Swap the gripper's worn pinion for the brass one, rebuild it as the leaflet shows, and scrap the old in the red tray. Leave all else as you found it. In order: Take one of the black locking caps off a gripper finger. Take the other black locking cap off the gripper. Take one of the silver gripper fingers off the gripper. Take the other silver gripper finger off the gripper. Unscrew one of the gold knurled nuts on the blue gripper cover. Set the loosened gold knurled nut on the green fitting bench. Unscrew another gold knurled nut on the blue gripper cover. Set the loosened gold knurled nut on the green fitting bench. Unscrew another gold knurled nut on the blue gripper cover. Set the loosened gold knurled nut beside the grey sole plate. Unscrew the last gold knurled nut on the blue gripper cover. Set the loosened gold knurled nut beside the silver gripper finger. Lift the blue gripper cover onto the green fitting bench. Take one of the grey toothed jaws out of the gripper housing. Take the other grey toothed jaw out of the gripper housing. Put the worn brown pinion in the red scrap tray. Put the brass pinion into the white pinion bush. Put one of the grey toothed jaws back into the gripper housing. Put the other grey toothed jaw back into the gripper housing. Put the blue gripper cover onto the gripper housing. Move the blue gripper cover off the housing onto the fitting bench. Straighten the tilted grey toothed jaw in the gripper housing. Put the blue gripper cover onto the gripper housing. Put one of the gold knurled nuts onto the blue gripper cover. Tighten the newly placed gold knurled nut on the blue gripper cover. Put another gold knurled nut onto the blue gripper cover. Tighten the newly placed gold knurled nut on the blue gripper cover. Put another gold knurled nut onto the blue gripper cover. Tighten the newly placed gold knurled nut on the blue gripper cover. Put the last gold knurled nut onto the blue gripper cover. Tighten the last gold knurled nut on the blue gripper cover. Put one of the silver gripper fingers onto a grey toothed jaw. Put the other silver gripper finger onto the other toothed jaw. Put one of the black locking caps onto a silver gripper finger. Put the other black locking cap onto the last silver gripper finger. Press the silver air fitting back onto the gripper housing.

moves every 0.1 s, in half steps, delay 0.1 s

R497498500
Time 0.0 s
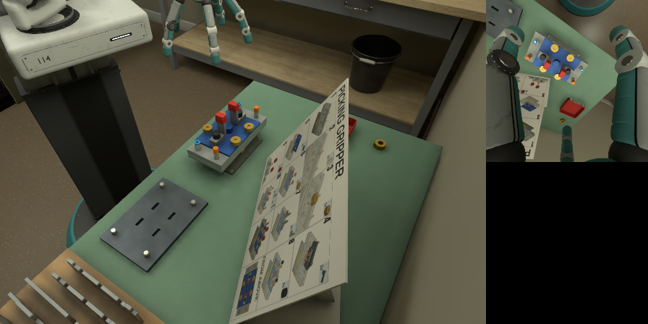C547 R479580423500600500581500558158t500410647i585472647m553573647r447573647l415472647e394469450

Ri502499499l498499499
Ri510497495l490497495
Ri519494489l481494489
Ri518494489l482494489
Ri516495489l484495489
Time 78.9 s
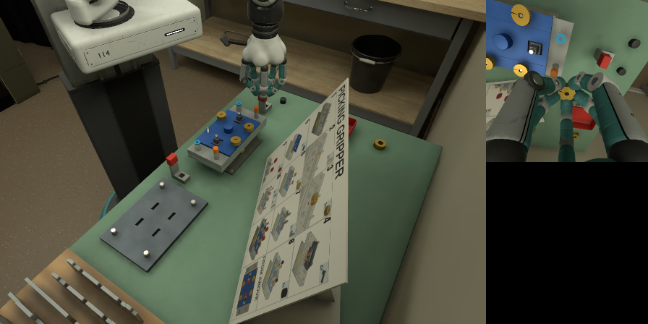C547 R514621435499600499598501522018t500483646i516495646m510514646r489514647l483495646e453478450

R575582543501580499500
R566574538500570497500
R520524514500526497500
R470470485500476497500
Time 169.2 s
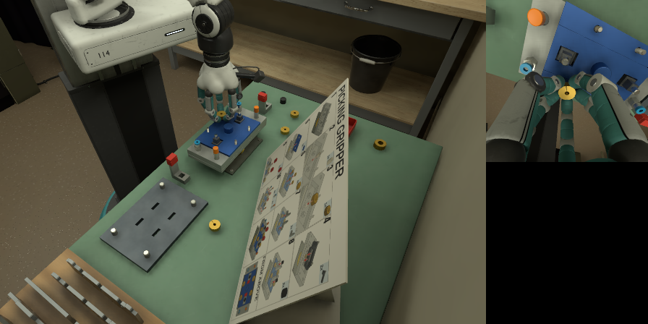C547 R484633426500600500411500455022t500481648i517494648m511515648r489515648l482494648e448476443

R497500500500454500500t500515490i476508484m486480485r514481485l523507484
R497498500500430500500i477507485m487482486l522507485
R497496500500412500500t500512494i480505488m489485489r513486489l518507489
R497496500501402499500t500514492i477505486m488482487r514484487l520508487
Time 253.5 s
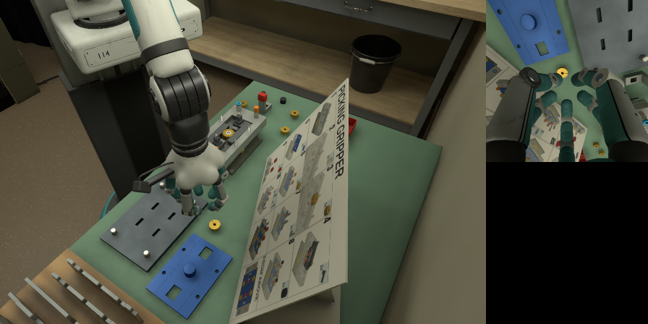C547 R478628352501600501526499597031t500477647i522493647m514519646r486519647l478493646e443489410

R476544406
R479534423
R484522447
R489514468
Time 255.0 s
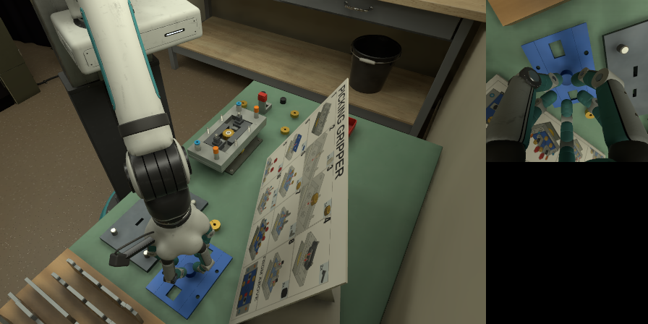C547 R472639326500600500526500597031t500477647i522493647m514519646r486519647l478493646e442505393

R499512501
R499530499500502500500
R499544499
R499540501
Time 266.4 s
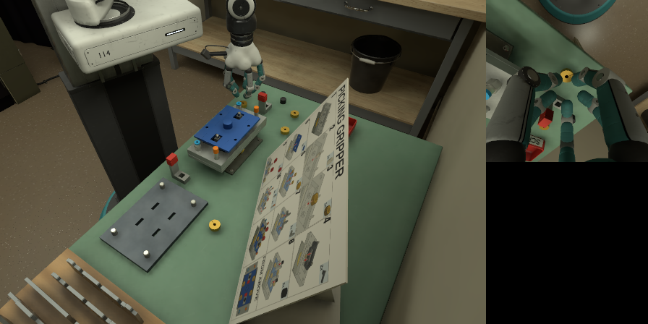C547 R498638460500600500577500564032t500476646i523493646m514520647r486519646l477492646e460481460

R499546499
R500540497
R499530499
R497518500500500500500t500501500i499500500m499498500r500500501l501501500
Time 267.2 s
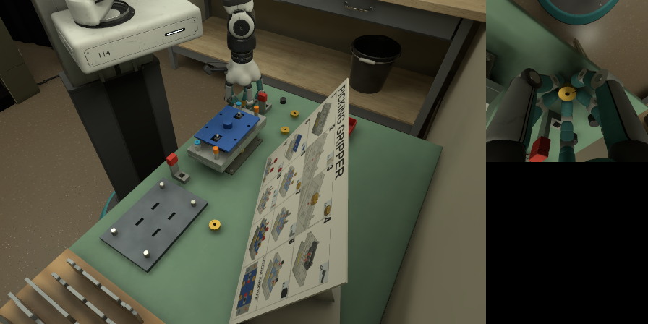C547 R498650460500600500577500564026t500480646i521493647m512517647r487518647l480494647e472489459

Rt500505500m497495500r503495500l505501500
Rt500499500i499500500m500500499r502497500l501500500
Rt500506496i492503495m494491494r506492494l509503495
Rt500512493i484505490m489484489r511486489l517506490
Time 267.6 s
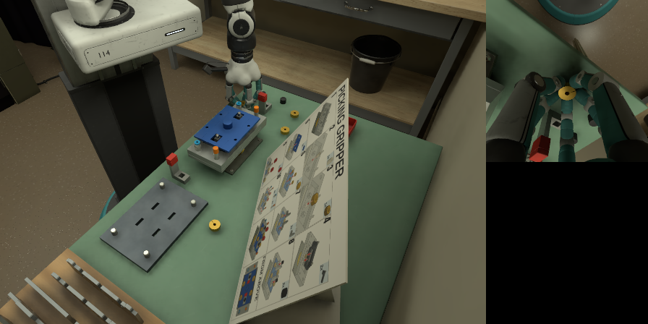C547 R498650460500600500577500564021t500481648i519494648m511515648r489515648l482494648e471489459

Rt500517490i478507485m485480485r514481485l522508485
Ri479507486m486481486r513482486
Ri479507487
Rm487481486
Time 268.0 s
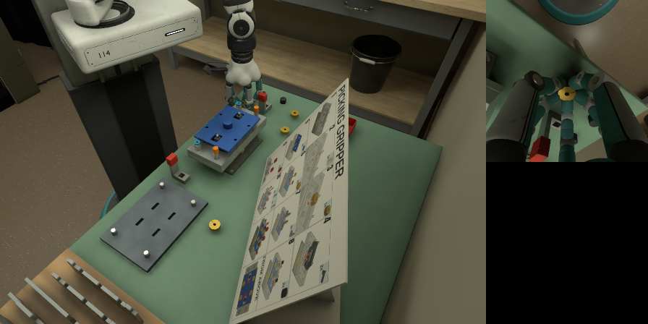C547 R498650460500600500577500564018t500483646i517494646m510514646r490514646l484494646e472489459

Rl520508487
hold
R497496500
R497484500
R497468497500496500500
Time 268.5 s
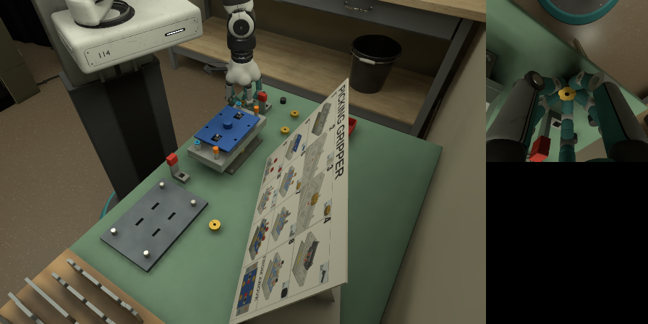C547 R498650460500600500577500564018t500483646i517494646m510514646r490514646l484494646e471489459

R491448483500476500500
R483436468500456500500
R482436461500448500500
R483450468500456500500r511482486
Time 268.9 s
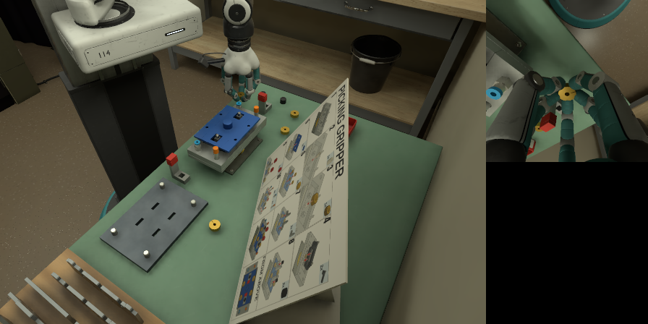C547 R497640456500600500565500576018t500483646i517494646m510514646r491514646l484494646e461482457

R500504503500504500500
R515554536499550501500
R506526517499520501500
R486460471500458500500
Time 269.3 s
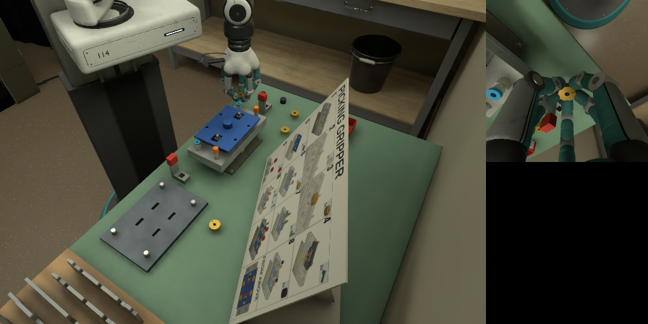C547 R497641457499600499566501575018t500483646i517494646m510514646r490514646l484494646e462482457

R473428444501426499500
R470436442501420499500
R474450446500420500500
R477470446499420501500
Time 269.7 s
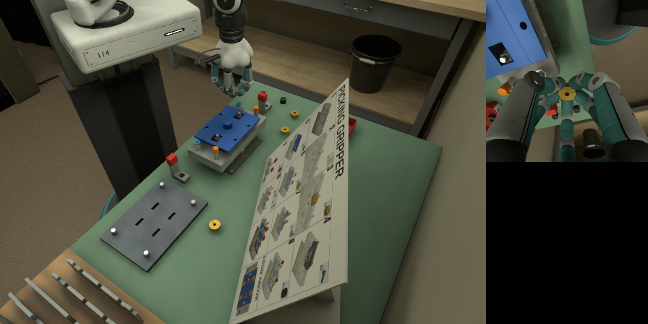C547 R492628445501600501518499598018t500483646i517494646m510514646r490514646l484494646e448475454

R476490444499420501500
R476502444499422501500
R476506444499424499500i479505487m488480486r511482487
R479506450499428499500
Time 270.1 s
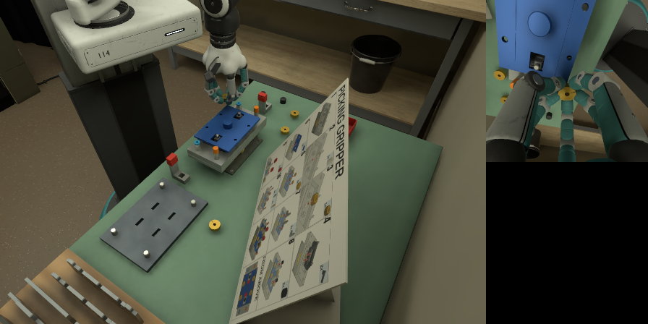C547 R487626433500600501459499591018t500483646i517494646m510514646r490514646l484494646e443473449

R482504464499446501500
R488502478499468501500
R493500490499486499500
Ri480507487l520508486
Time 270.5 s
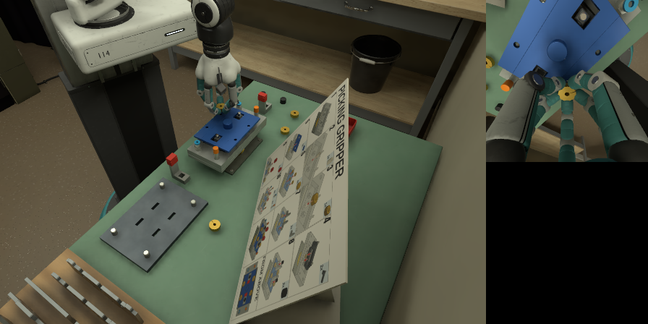C547 R484627426500600500430500572018t500483646i517493646m510514646r490514646l484494646e443474445

hold
hold
R499508501500500500500
R499518501i480507488r510482488l520508487
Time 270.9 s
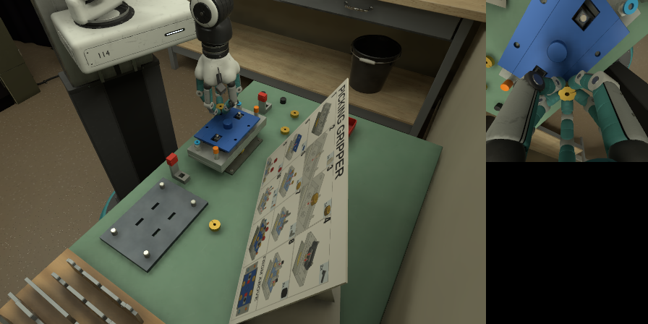C547 R484628426500600500430500571018t500483646i517494646m510514646r490514646l484494646e442474445

R499520501
R497514500
R497516500i479507487m486481486r513482487l520507487
R497520500
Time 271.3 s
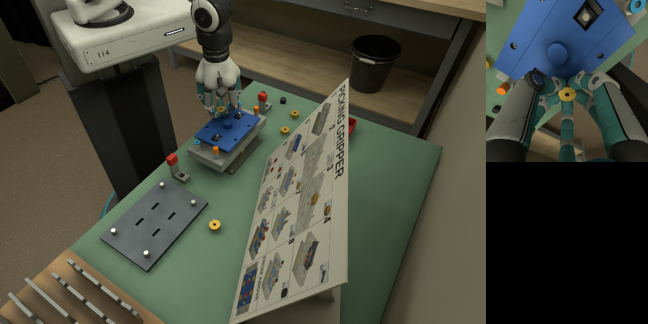C547 R484630426501600500430501571018t500483646i517494646m510514646r490514646l484494646e445475444

R497524500
R497528500
hold
hold
R497520500
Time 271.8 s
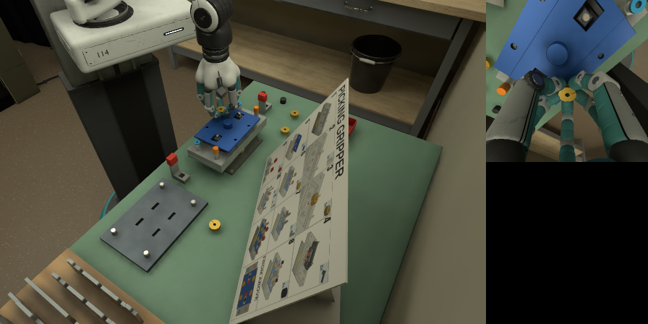C547 R484630426501600499430501571018t500483645i517494645m510514646r491514645l484495645e446475444

R497514500
R497506500
R497500500
R497500500
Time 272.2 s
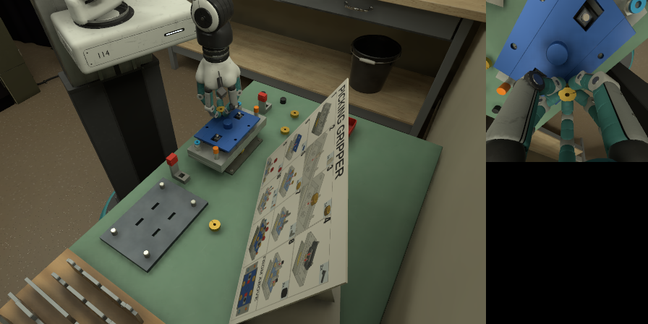C547 R484630426500600500430501571018t500483646i517494646m510514646r491514646l484494645e445475444

R497500500
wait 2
R497506500
R497512500501500501500
R497518500
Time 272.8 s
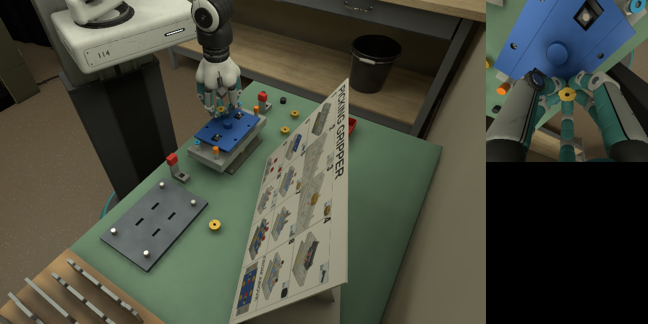C547 R484630426500600500430500571018t500483646i517494646m510514646r491514646l484494646e445475444

R497522500
R497526500
R497530500
hold
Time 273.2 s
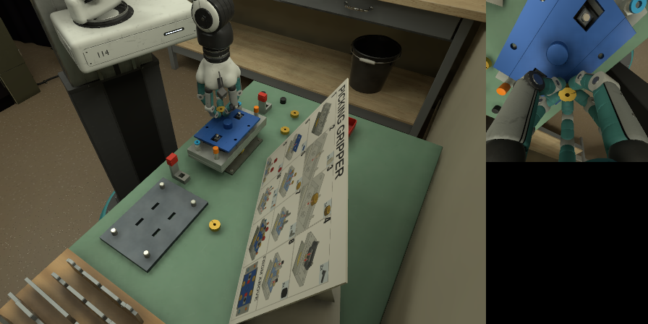C547 R484630426500600500430500571018t500483645i517494645m510514646r491514646l484495645e446475444

hold
R496522502
R496514502
R497508500
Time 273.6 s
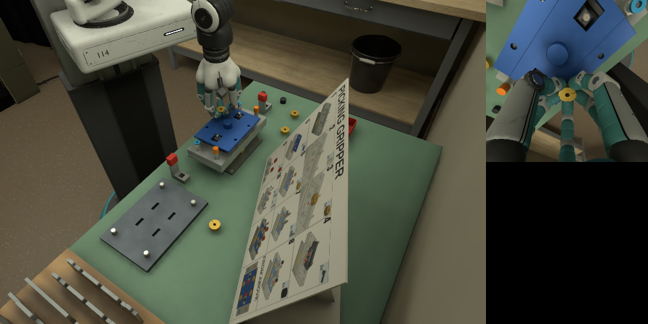C547 R484630426500600500430500571018t500483645i517494645m510514646r491514645l484495645e446475444

R497502500
R497500500
hold
hold
R496508502501500499500
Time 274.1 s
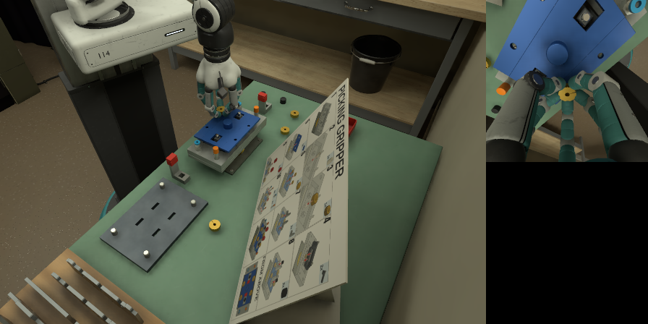C547 R484630426499600500430499571018t500483646i517494646m510514647r491514646l484494645e445475444

R496514502
R496518502
R496524502
R496528502
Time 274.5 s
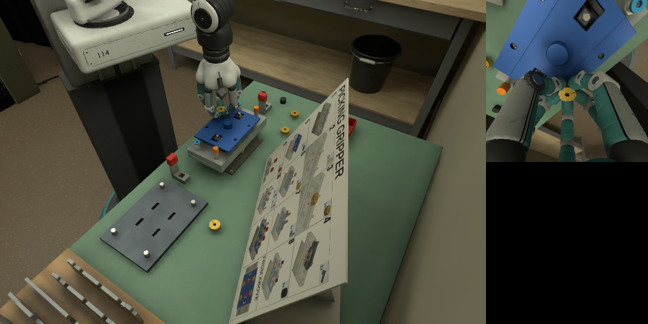C547 R484630426500600501430500571018t500483645i517494645m510514646r491514646l484494645e446475444

R496532502
hold
hold
R496524502
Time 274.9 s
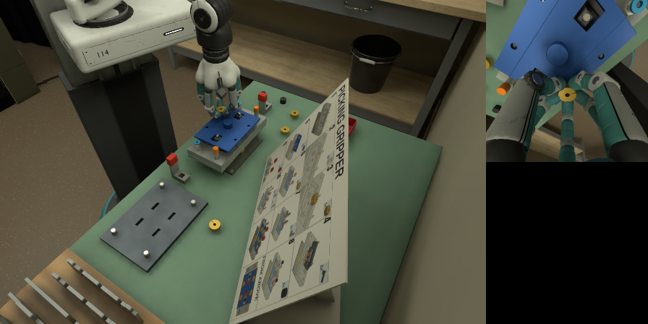C547 R484630426501600500430500571018t500483645i517494645m510514646r491515645l484495645e446475444

R496516502
R496510502
R496504502
R496502502
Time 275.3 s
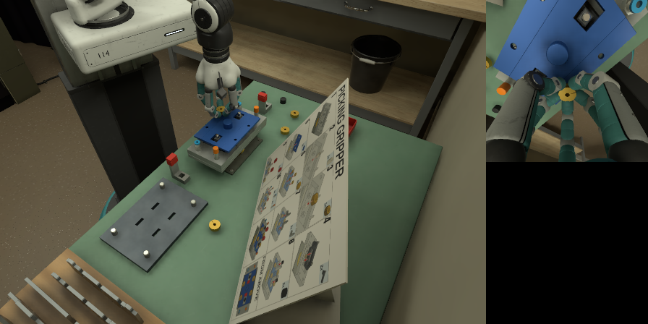C547 R484630426500600501430500571018t500483645i517494645m510514646r491514646l484494645e445475444

hold
hold
R494508500
R496514499501500501500
R496520499
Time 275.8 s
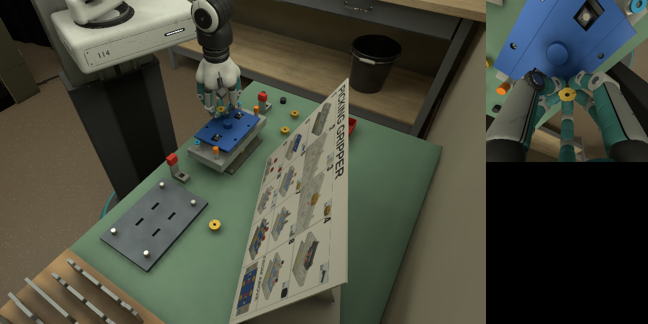C547 R484630426500600501430499571018t500483645i517494645m510514646r491514646l484494645e445475444

R496524499
R494528500
R494532500
hold
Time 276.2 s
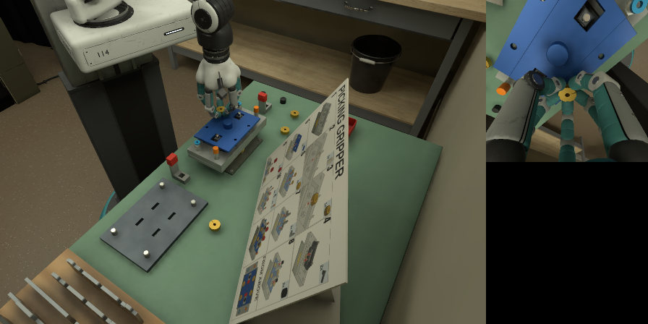C547 R484630426500600501430500571018t500484645i517494645m510515647r491515646l484495645e446475444

hold
R494524500
R494516500
R494510500
R494504500
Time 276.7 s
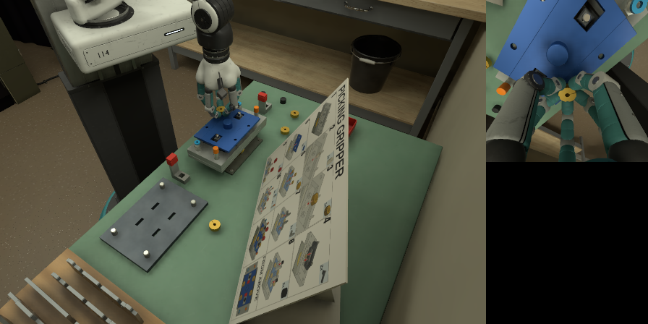C547 R484630426500600501430499571018t500484645i517494645m510515647r491515646l484495645e445475444

R494502500
hold
hold
R497510500
R499514501503500500500
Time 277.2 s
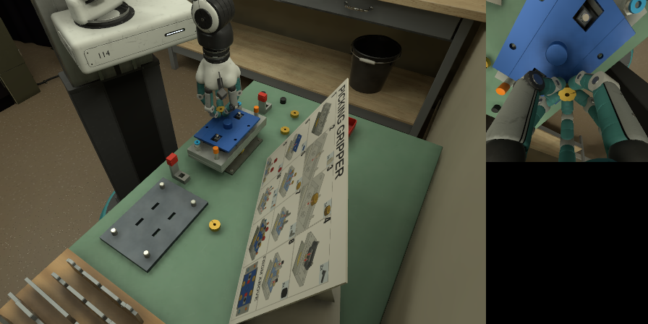C547 R484630426500600501430499571018t500483645i517494645m510514646r490514646l484494646e445475444

R499520501
R499524501
R499528501
R499532501
